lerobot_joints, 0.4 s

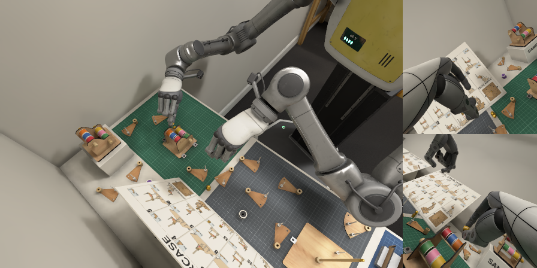R joints 12 32 -3 110 81 -45 -42, 658 -223 123, 50 51 -70, 44 54 72, 0, tips 17 39 134, 17 64 135, 7 47 75, -11 44 67. L joints 48 17 -54 118 0 -106 71, 612 -11 203, 29 -2 -96, -96 -5 -28, 10, tips 17 -32 122, 18 -70 124, 7 -47 80, -11 -43 71. Torso joints 748. Base. Camera 773 181 737, -24 -43 -87, -84 55 -4
{"right_j1.pos": 12.3, "right_j2.pos": 31.7, "right_j3.pos": -2.7, "right_j4.pos": 110.1, "right_j5.pos": 80.9, "right_j6.pos": -44.6, "right_j7.pos": -41.8, "right_grip.pos": 0, "right_thumb_x.pos": 16.6, "right_thumb_y.pos": 38.9, "right_thumb_z.pos": 134.0, "right_index_x.pos": 17.0, "right_index_y.pos": 63.6, "right_index_z.pos": 135.1, "right_middle_x.pos": 7.1, "right_middle_y.pos": 47.3, "right_middle_z.pos": 75.2, "right_ring_x.pos": -10.9, "right_ring_y.pos": 44.1, "right_ring_z.pos": 67.2, "left_j1.pos": 48.2, "left_j2.pos": 16.9, "left_j3.pos": -54.2, "left_j4.pos": 117.6, "left_j5.pos": 0.0, "left_j6.pos": -106.4, "left_j7.pos": 70.7, "left_grip.pos": 9, "left_thumb_x.pos": 16.7, "left_thumb_y.pos": -32.5, "left_thumb_z.pos": 122.0, "left_index_x.pos": 17.8, "left_index_y.pos": -69.9, "left_index_z.pos": 123.8, "left_middle_x.pos": 7.1, "left_middle_y.pos": -46.8, "left_middle_z.pos": 79.7, "left_ring_x.pos": -10.9, "left_ring_y.pos": -43.4, "left_ring_z.pos": 70.9, "t1.pos": 748.1, "forward.pos": 0.0, "left.pos": 0.0, "turn_left.pos": 0.0}

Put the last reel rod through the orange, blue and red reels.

{"right_j1.pos": 13.2, "right_j2.pos": 30.4, "right_j3.pos": 1.8, "right_j4.pos": 103.2, "right_j5.pos": 86.1, "right_j6.pos": -43.3, "right_j7.pos": -33.1, "right_grip.pos": 0, "right_thumb_x.pos": 16.7, "right_thumb_y.pos": 42.6, "right_thumb_z.pos": 133.2, "right_index_x.pos": 17.0, "right_index_y.pos": 60.6, "right_index_z.pos": 134.2, "right_middle_x.pos": 7.0, "right_middle_y.pos": 47.4, "right_middle_z.pos": 74.8, "right_ring_x.pos": -11.0, "right_ring_y.pos": 44.0, "right_ring_z.pos": 66.4, "left_j1.pos": 48.2, "left_j2.pos": 16.9, "left_j3.pos": -54.2, "left_j4.pos": 117.7, "left_j5.pos": 0.0, "left_j6.pos": -106.4, "left_j7.pos": 70.7, "left_grip.pos": 9, "left_thumb_x.pos": 16.1, "left_thumb_y.pos": -32.7, "left_thumb_z.pos": 121.9, "left_index_x.pos": 17.8, "left_index_y.pos": -69.7, "left_index_z.pos": 123.8, "left_middle_x.pos": 7.1, "left_middle_y.pos": -47.0, "left_middle_z.pos": 79.9, "left_ring_x.pos": -10.9, "left_ring_y.pos": -43.4, "left_ring_z.pos": 71.0, "t1.pos": 748.1, "forward.pos": 0.0, "left.pos": -0.1, "turn_left.pos": 0.0}
